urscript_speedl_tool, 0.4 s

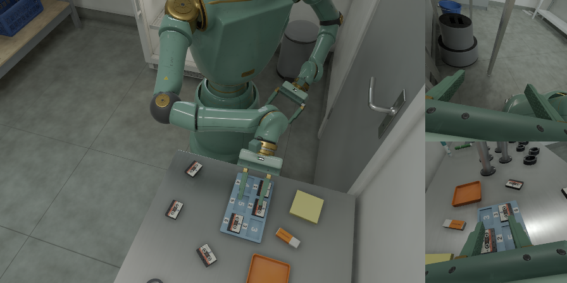R 93 750 377, -26 55 -79, -95 0 31, 43. L 258 945 855, -63 51 -59, -70 -4 71, 110. Camera 1610, -1 80 60, 100 1 0

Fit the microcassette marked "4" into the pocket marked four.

speedl(in_tool([0.037, 0.048, 0.117, 0.00, 0.00, 0.00]), a=5) # right
rq_move(155) # right
speedl(in_tool([0.000, 0.000, 0.000, 0.00, 0.00, 0.00]), a=5) # left
rq_move(0) # left
